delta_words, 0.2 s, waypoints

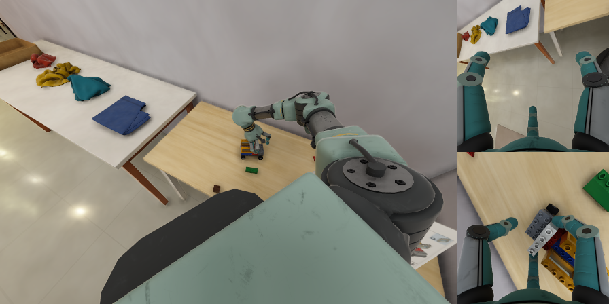R 175 672 523, 49 87 0, -87 49 0, 65, tips 0 -37 146, 37 22 147, -35 22 147. L -564 262 -43, -5 66 75, 99 12 -4, 142, tips 0 82 147, 71 -41 147, -71 -41 147. Base. Head -32 55. Camera 757, 0 82 58, 100 0 0

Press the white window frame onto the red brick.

R down 19 near 2 tipright 1 close 19t500500500i453495481m546495481 L away 2 tipaway 0 B500500500 E497500
